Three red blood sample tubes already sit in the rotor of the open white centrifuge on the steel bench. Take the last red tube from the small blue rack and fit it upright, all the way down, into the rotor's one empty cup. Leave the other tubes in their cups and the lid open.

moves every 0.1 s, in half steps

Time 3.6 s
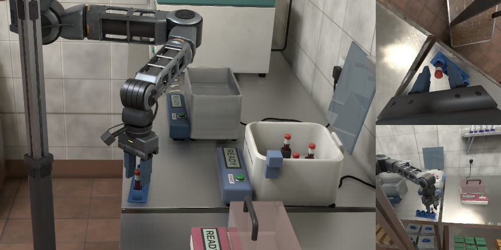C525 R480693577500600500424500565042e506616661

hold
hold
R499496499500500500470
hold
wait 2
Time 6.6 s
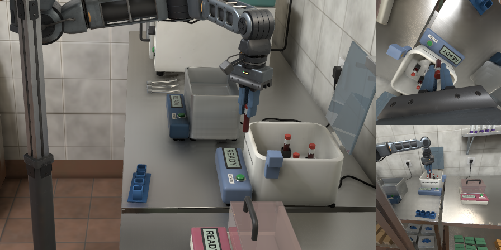C525 R551652597499600500424500565015e504598673

R586510524
R566526518
R539540510
R518542505
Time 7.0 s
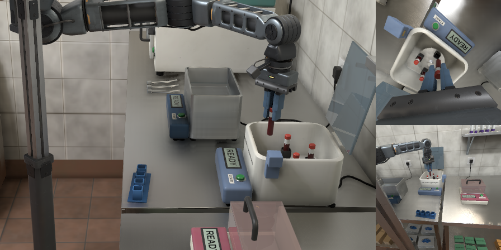C525 R566657601500600500424500565015e505602667

R504532502
R499514499500500500500
hold
hold
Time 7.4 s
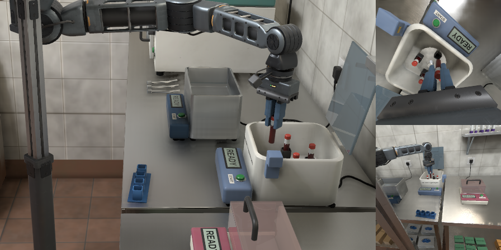C525 R567662601500600500424500565015e505605667

hold
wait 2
R496496501
hold
hold
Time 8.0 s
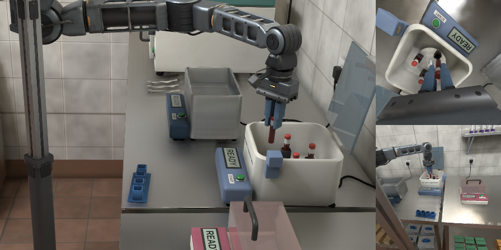C525 R567662601500600500424500565015e505605667

hold
R499516499
R499538496
R499550496
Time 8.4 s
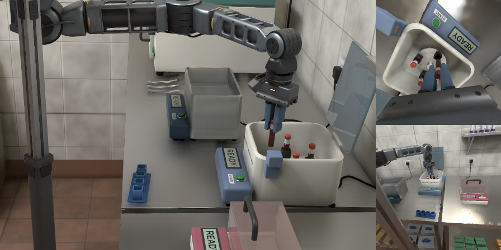C525 R567666601500600500424500565015e506607667

R500544497
R499536499
R497532500
R497528500
